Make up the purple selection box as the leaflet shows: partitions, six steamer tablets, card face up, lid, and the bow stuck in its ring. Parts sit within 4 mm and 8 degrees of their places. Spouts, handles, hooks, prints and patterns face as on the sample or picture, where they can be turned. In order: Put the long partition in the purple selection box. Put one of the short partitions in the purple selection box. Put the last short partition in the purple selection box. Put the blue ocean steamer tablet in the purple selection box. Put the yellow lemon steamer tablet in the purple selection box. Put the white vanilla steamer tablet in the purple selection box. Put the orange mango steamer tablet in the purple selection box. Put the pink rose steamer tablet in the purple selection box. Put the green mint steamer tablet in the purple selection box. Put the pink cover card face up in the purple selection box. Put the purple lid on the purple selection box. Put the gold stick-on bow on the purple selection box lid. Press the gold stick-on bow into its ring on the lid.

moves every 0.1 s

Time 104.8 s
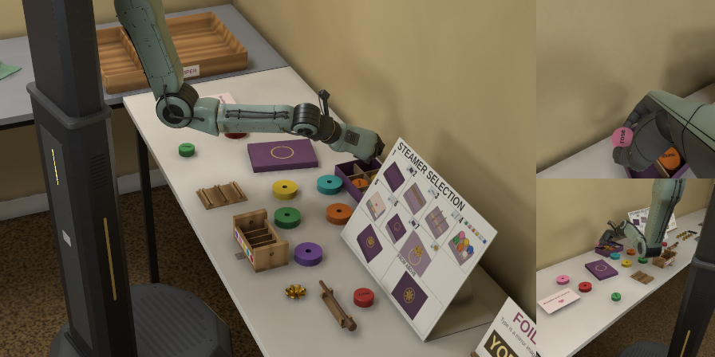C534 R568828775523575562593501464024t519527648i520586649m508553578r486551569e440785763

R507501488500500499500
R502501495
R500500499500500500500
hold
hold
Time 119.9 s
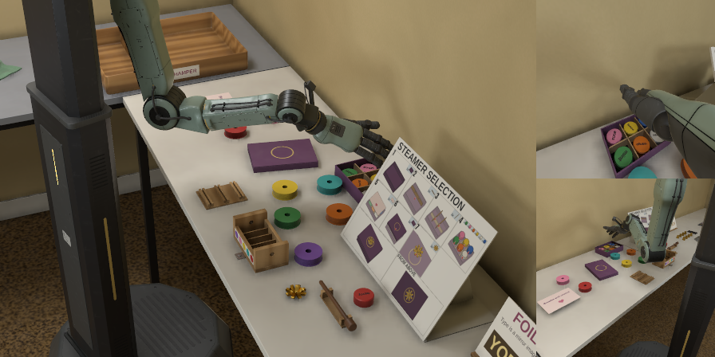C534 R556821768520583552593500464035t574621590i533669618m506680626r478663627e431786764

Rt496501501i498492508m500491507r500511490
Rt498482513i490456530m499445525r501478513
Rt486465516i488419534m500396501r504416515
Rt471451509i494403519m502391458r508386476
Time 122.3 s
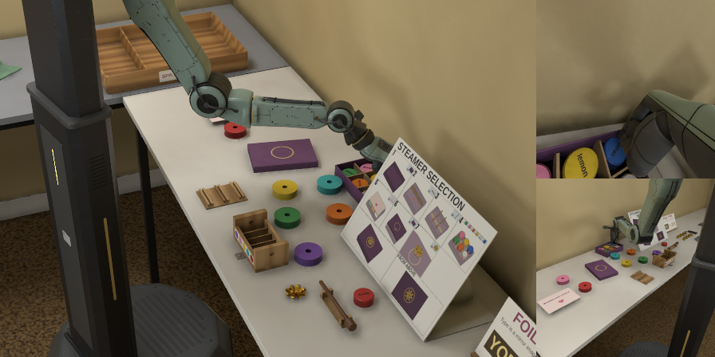C534 R587837745519598502591483463000t527553596i523557649m508552590r486548580e462776761

R500505500i500501500
R499503500
R498501501
R497501501i500502501
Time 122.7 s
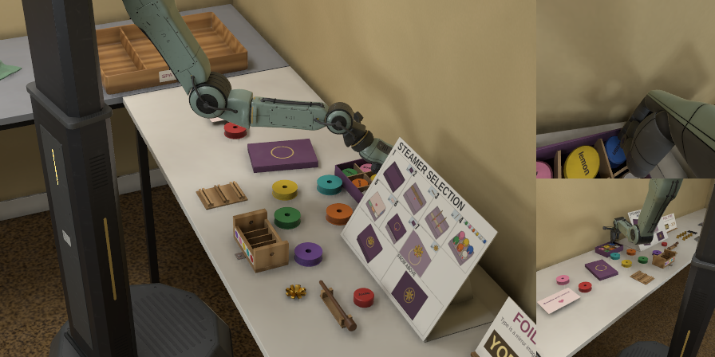C534 R587838745519598502591483463000t527552597i523557649m508552590r486548580e462776761

R496501502i499503501
R496501502
Ri500501500
Ri500499500
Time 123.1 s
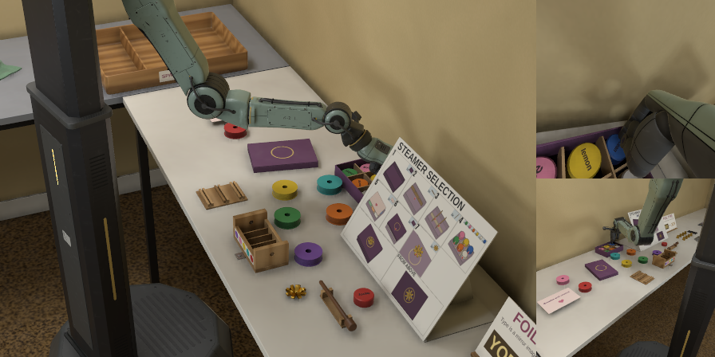C534 R585838745519598502591483463000t527553596i523558649m508552590r486548580e460777762

R499501500
R499501500
Ri500499500
hold
R500498500i500498499
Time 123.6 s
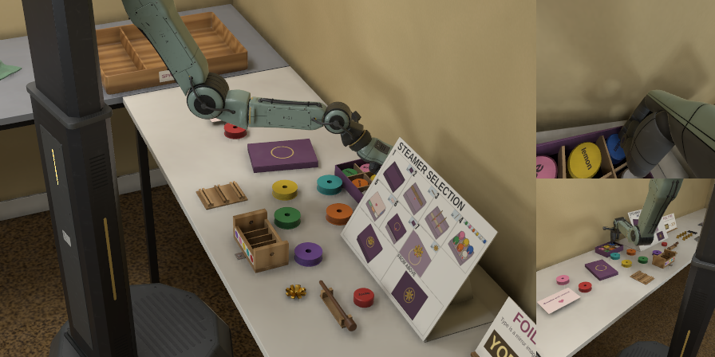C534 R585838745519598502591483463000t527553596i523559649m508552590r486548580e460777762

R501494500
R501488500
R499483500i500502501
R490480500502500501500
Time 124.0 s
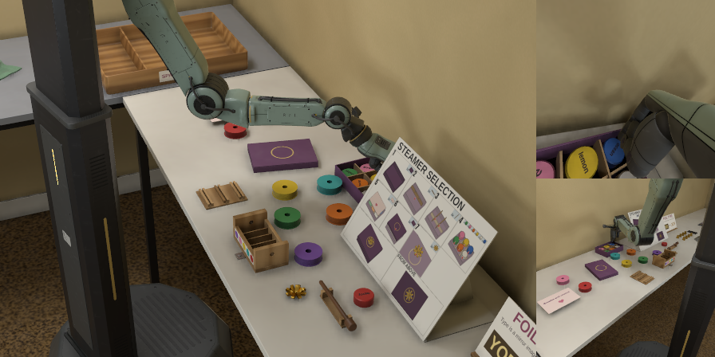C534 R585834745519598502591483463000t527552597i523556648m508552590r486548580e460777762

R481478500505501502500
R470483499508502503500i500501500
R461491498510502504500
R459495499511502504500
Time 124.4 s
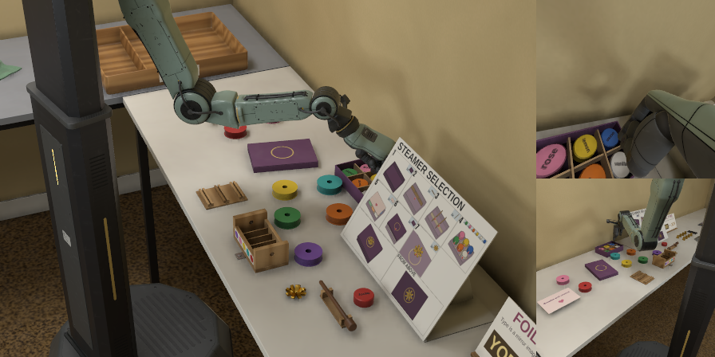C534 R573827746515598512591491459000t527552597i524557649m508552590r486548580e450781761

R463495499510502504500
R473496500507501503500
R483498500505501503500
R492500500
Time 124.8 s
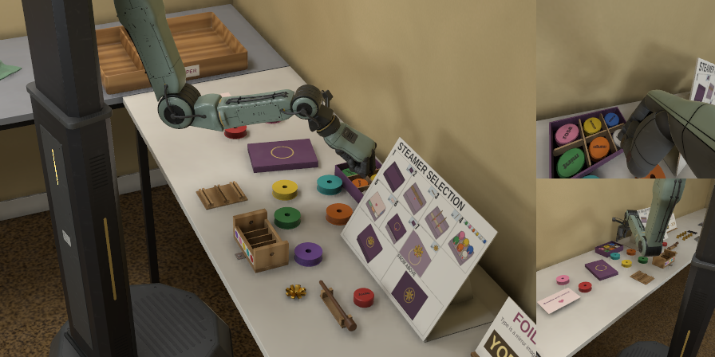C534 R560825746512597522590499456000t527552597i524556649m508552590r486548580e441784761

hold
hold
hold
Rt500501503i499507502m500500501
Rt497497523i497536506m499505513r500500507
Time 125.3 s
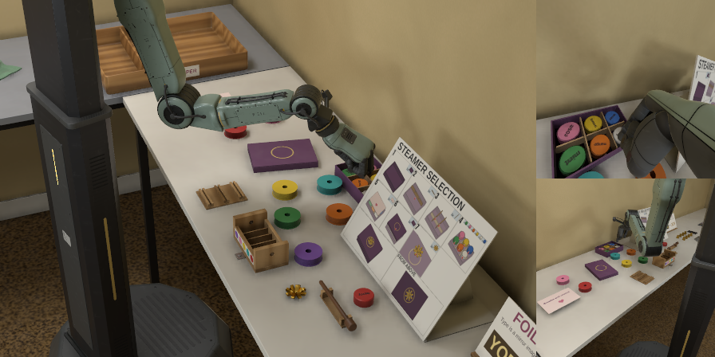C534 R560825746511597523590500456000t527552597i524557649m508552590r486548580e441784761

Rt496473546i497565499m497533540r498511531
Rt496437544i503584481m497571541r496554554
Rt494412510i506565473m498591523r493597538
Rt497429487i506534480r496594511
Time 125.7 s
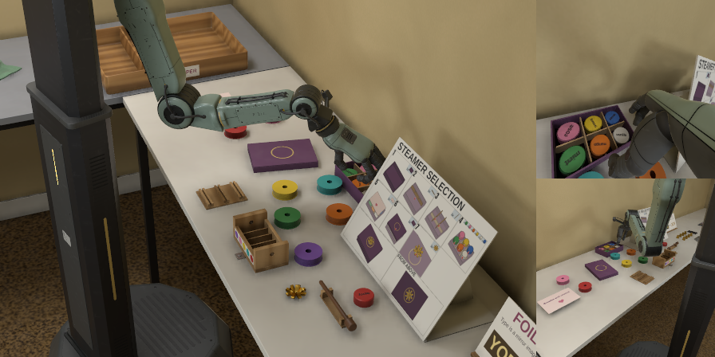C534 R560825746511597523590500456114t522496647i524641638m505617636r482596635e441784761

Ri503514488r502557489
Rm501514494r504520490
Rt499496495r503507495
hold
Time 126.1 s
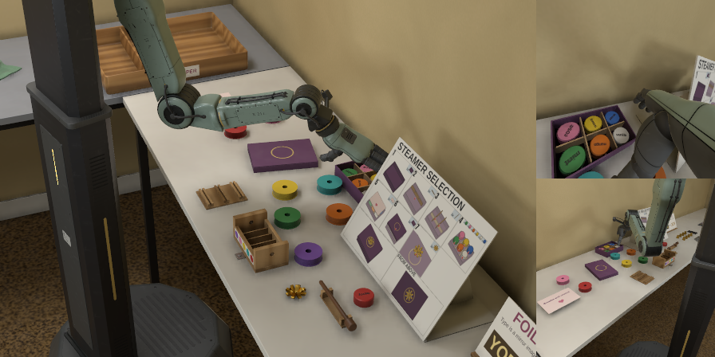C534 R560825746511597523590500456115t520457628i527655626m505654628r484654624e441784761

Rm500502499
hold
R499500503t500504502i500497504m500497503r500497504
R499500508501499499500t501507506i500493507m500493507r500493507
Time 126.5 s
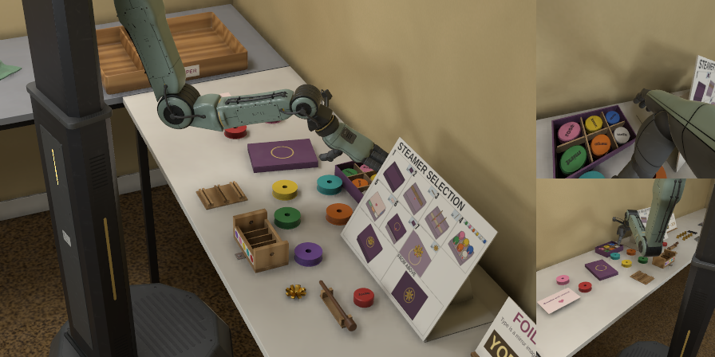C534 R559825747511597523590500456115t519458627i527654628m506654628r484655624e441784761

R498500518503498499500t500510509i500490509m500490509r500490509
R498501528504497499500t500511510i500489510m500489510r500489509
R496501538504497498500t500512508i500489509m500489509r500489509
R494502546505496497500t500509506i500489509m500489509r500489509
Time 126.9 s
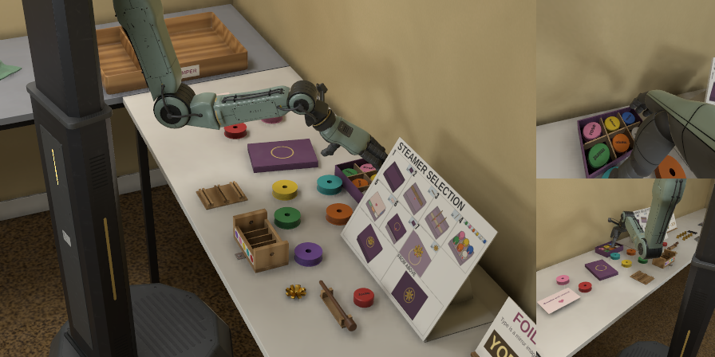C534 R558825761512595529592500460115t519471638i527640640m506641641r484641636e438785764

R493501551506495497500i500489508m500489508r500489508
R490501551507495498500t500503502i500489507m500489507r500489507
R489502551507495498500t500502501i500493504m500494503r500494503
R487502551506494498500t500503502i500493504m500494503r500494503
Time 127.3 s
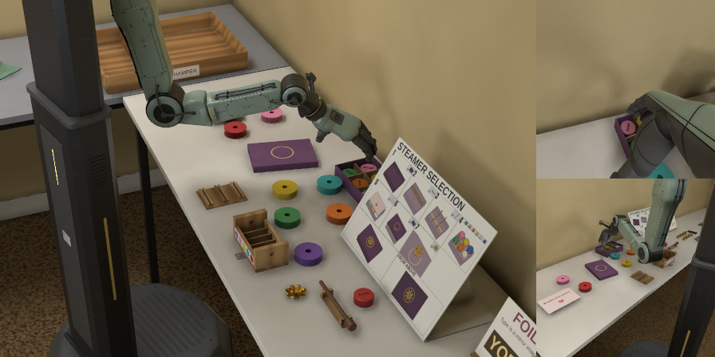C534 R554826784513591538595500467115t519477642i527629647m506629648r484630643e432786767

R484502550506494498500t500506503r500496502
R482502549507495498500t500508504
R481501549506495498500t500506503
R479501547506494499500t500504503
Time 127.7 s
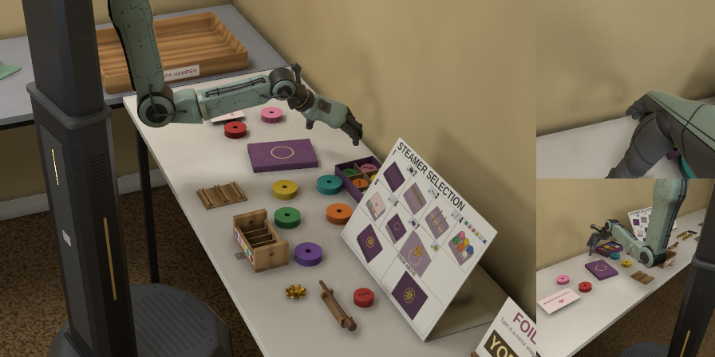C534 R546826806512588547597500475115t519484646i527624650m506626650r484626645e425787769

R477502546506493499500t500501500i500501500m500499500
R474502546505493499500t500501501i500502500
R472501545504494499500t501503501
R471502543503494500500
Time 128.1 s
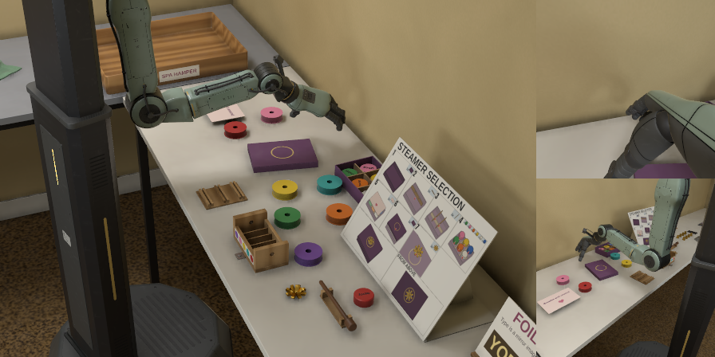C534 R534827826509584553599500484115t520486647i527624649m506626650r484626645e418788768

R469502542503493500500
R467502540502492500500
R464501539501492500500
R462502537499492501500
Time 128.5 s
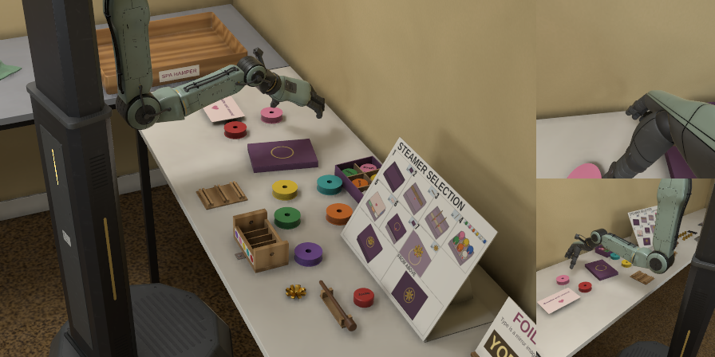C534 R518828844503584555600500495115t520488648i527624649m506626650r484626645e413788766

R461501535498492501500
R459502533496491500500
R456502530494491500500
R454501527492490500500
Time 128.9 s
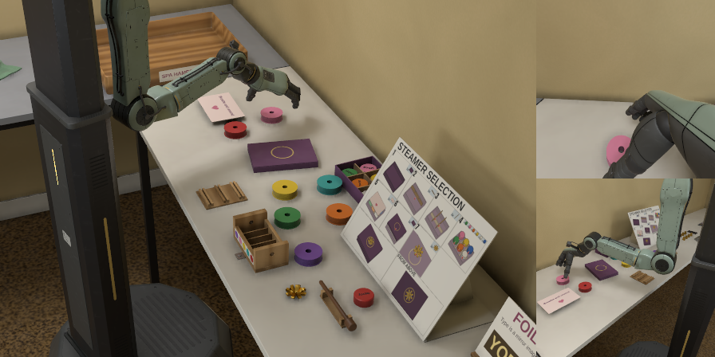C534 R499829857497588548600499508115t520487648i527624649m506626650r484626645e411788763

R452501524490490500500
R451501520488490499500
R452501515486489498500
R454501510485489498500
